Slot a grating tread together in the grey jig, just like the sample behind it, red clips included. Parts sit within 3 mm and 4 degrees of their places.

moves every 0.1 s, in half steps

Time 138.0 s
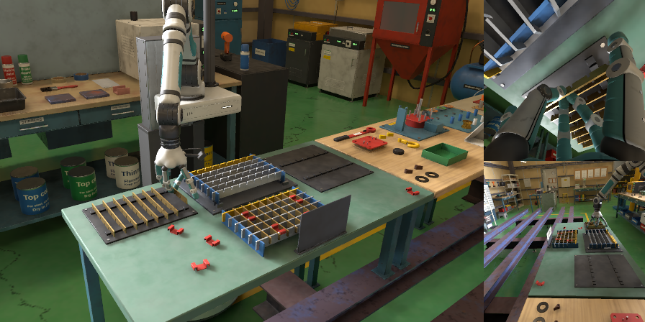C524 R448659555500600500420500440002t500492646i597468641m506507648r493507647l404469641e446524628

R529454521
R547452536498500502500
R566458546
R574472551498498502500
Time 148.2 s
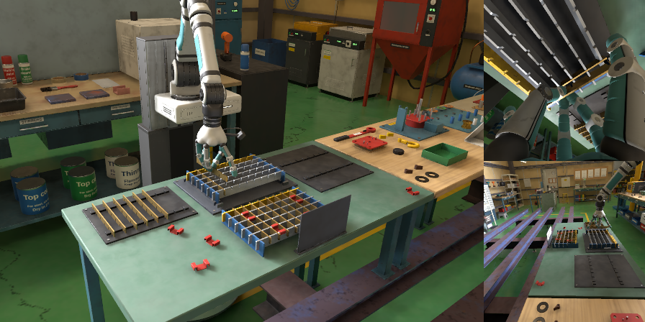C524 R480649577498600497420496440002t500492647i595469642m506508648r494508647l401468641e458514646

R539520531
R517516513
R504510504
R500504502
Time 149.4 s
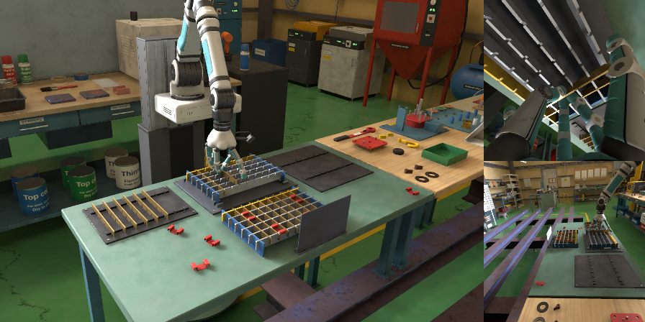C524 R486654581498600497420496440002t500492647i595469642m506508648r494508647l401468641e461514645

R496502498
R494506496502500500500
R492508496
R492510496
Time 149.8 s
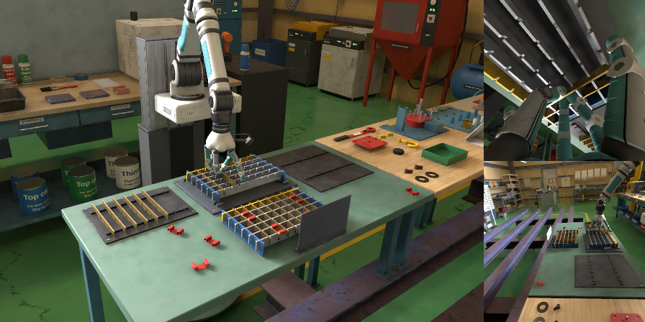C524 R485655580498600498420497440002t500492647i595469642m506508648r494508647l401468641e461515644

R492510496
R492510496
R494508498
R494504498
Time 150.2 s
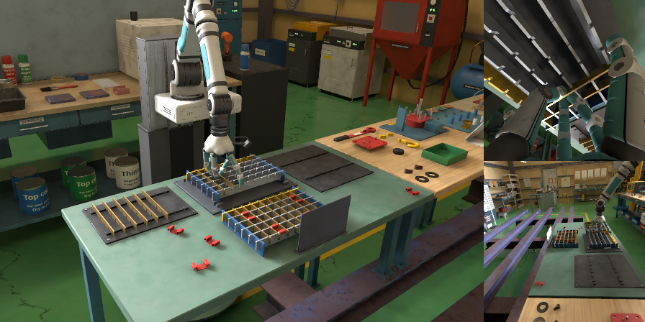C524 R484658579498600498420497440002t500492647i595469642m506508648r494508647l401468641e461517641

R496504500
R498506500
hold
hold
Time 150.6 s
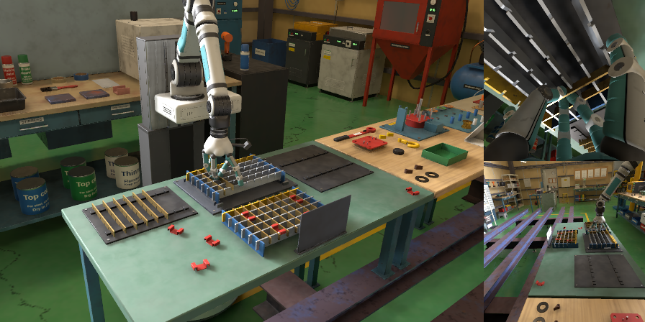C524 R484659579498600498420497440002t500493646i595469642m506508648r494508647l401468641e461517641

hold
Rt500502498m498497498r502498498l498499498
Rt500500499m500499500r500499500l499500500
Rt500499500m500501500r500501500
Rm501501500r499501500
Rt500499500
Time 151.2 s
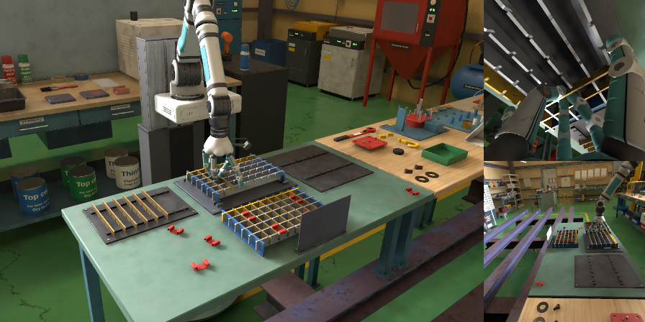C524 R484659579498600497420497440005t500491646i595469642m506509648r493509648l402468641e461517641

Rt500499500i501500499m501501500r499501500
Rt500495500i502499499m504505500r497504500l499499499
Rt500495500i509497495m504505499r497505499l493497494
Ri510497493m504505499r497505499l490497493
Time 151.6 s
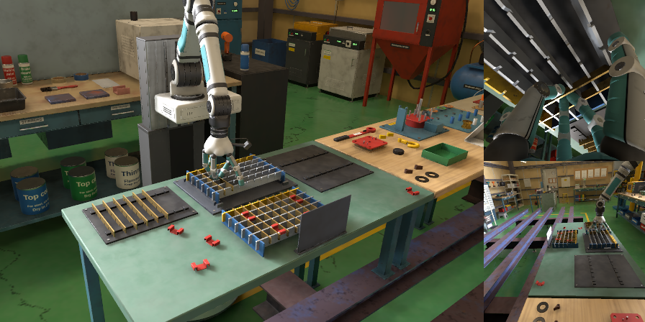C524 R484659579498600497420497440010t500487646i599468640m507511646r492511646l400467639e461517641

Rt500498500i511496492m504504500r497505500l490497492
R498490500i509497493l492498494
R496478500i507498494m504503501
R486466493i503499497l497499498
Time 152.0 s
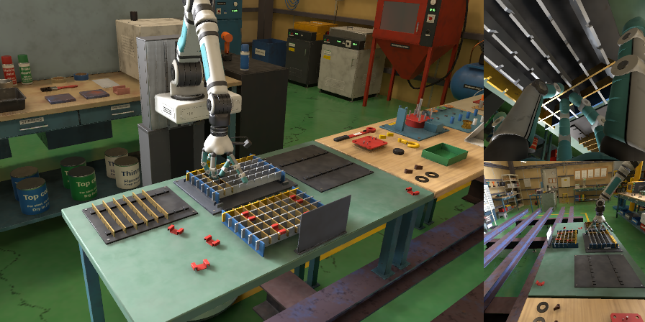C524 R484657579498600497420497440018t500485646i612464630m510514646r490515646l388464630e461516642

R465462479m499499501r501498501
R445466462502500498500i503499497m498498500
R426476451r502497500
R416486443
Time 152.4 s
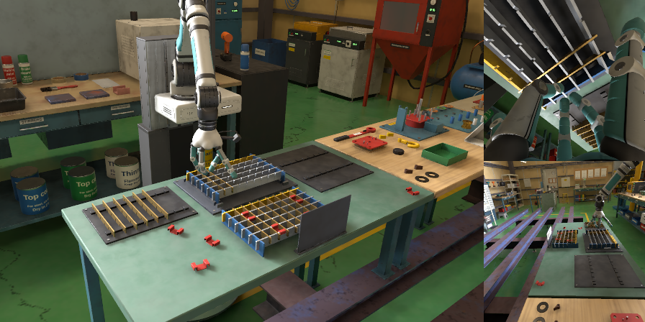C524 R473650571499600498420498440016t500485646i611464631m510513646r491513647l388464630e455515642

R414492441m499499500
R414498441500500500500
R414504441
R414510443502500500500
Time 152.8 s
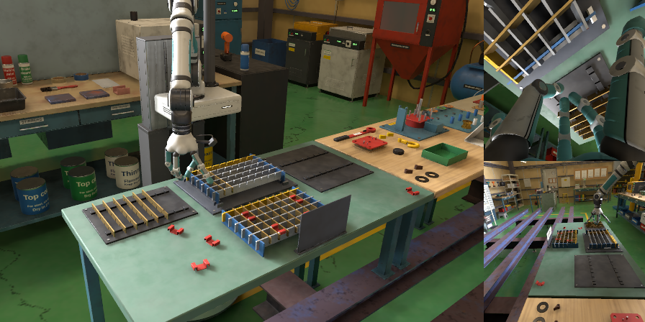C524 R456649560500600499420499440014t500485646i611464631m509512646r491512646l388463629e448519635

R414516443
R422526449500500500500
R436538458
R459540472
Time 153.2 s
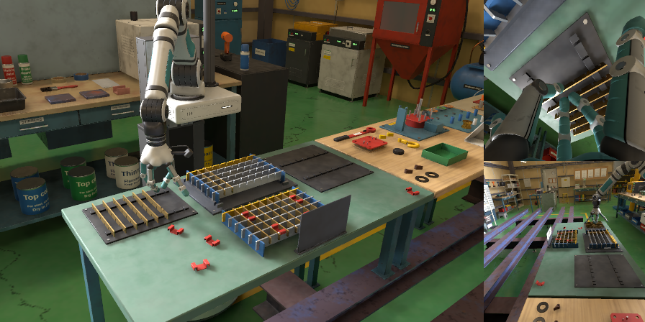C524 R437656546500600500420501440014t500485646i611464631m509512646r491512646l388463629e441527624

R482532489
R496520500
R500508502
R500502502
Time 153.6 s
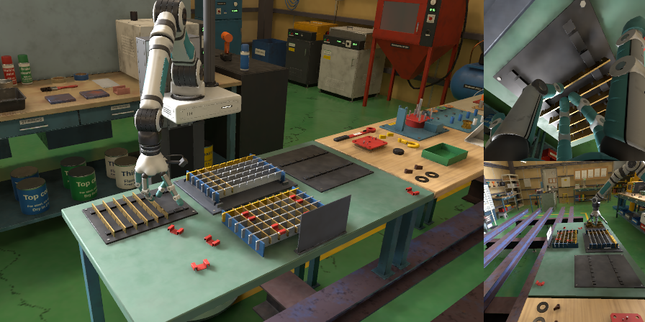C524 R435661544500600500420500440014t500485646i611464631m509512646r491512646l388463629e440531621

R500500502
hold
hold
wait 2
R498510504
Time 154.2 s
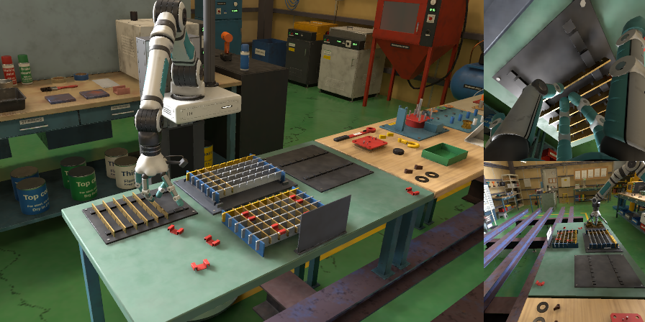C524 R435661544500600500420500440014t500485646i611464631m509512646r491512646l388463629e440531621

R496520506t500501500i502499498m499499500r501499500
R496524506t500505500m497496500r503496500
R498520502
R500512502t500505500m497496500r503496500
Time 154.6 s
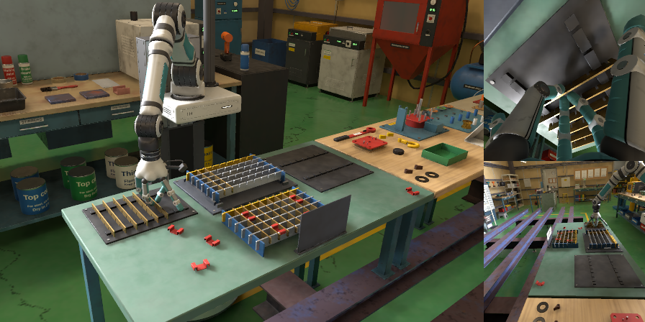C524 R434666545500600500420500440009t500488647i612464630m508511647r493511647l388463629e439533619

Rt500505500m497495500r503495500
Rt500505500m496495501r504495501
Rt500500499m495494502r505494502
Rt500503497i499500500m496497496r503496496l501500501
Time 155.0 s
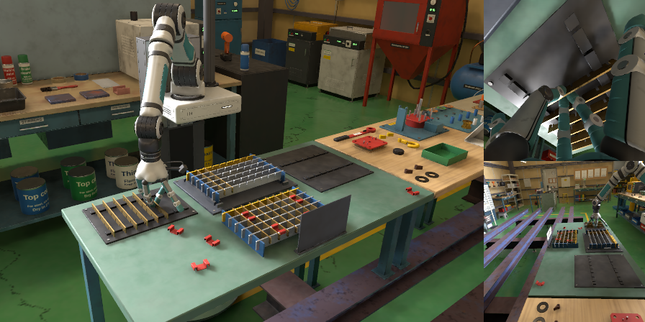C524 R434667545500600500420500440003t500491648i612463630m507508650r494508650l388463629e439533619

Rt500506496i497501503m495495494r504495494l505502504
Ri495502505l506502505
Ri496502504l506502505
R500488502t500504497i496501503m496496496l506502504
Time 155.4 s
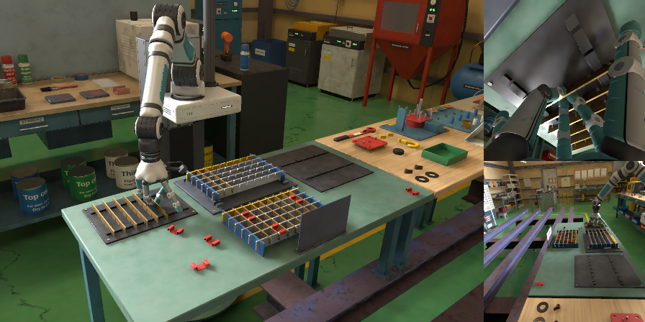C524 R434667545500600500420500440002t500492646i607465634m506507648r493507648l393465634e439534619

R500480502t500504498i496501503l506502504
R500472502l506502504
R500468502
R500470502l503501502
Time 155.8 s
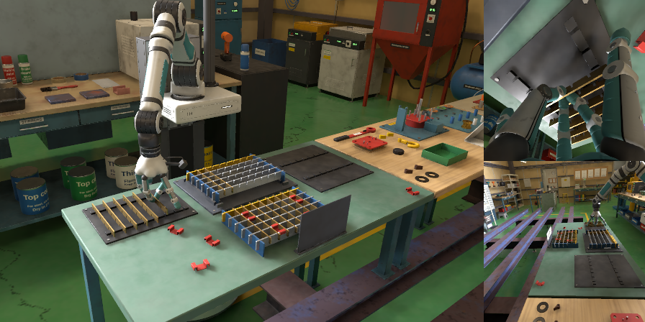C524 R434662545500600500420500440002t500492646i601467639m506507647r494507647l400467638e439531621

R500480504l503501502
Rl503501502
R500496502l503501502
Rl503501502
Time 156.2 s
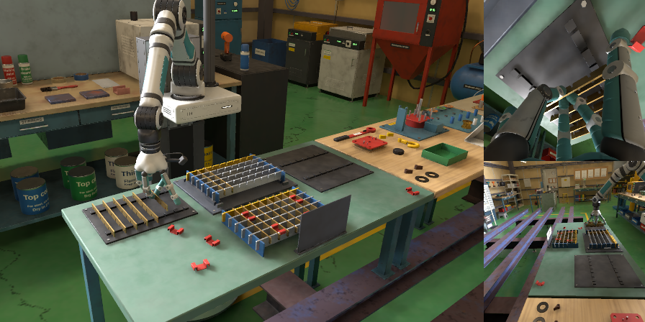C524 R434660545500600500420500440002t500492647i601467639m506507647r494507647l403469641e440530622

hold
R500494502
R506482508
R519468515
R543458532
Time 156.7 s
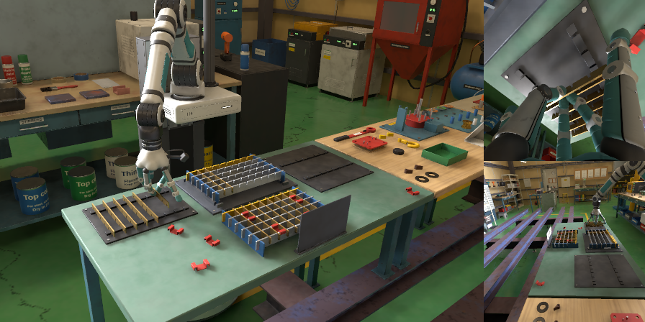C524 R436656546500600500420500440002t500492647i601467639m506507647r494507647l405469642e440527624

R566456548
R580466557
R584476561500500502500
R584482563
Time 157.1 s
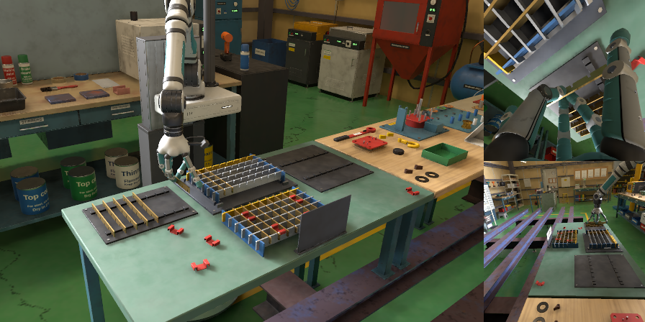C524 R452649558499600499420499440002t500492647i601467639m506507647r494507647l405469642e448519635

R584486563
R584492561500498500500
R586498561
R586502563
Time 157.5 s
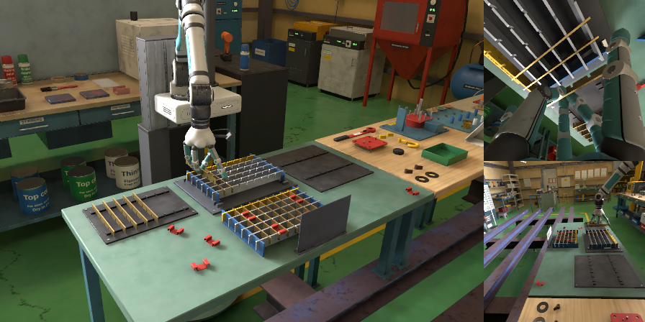C524 R469648569498600499421498439002t500492647i601467639m506507647r494507647l405469642e455514643

R584504561500500500500
R578512559
R570518551
R545518534
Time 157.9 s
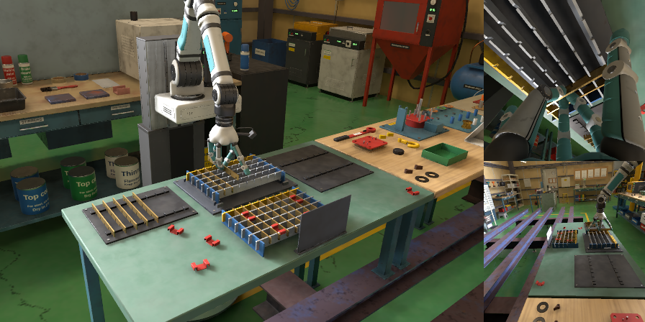C524 R489650583497600498421497439002t500492647i601467639m506507647r494507647l405469642e462513648

R521516517
R504510506
R498504500
R498502500
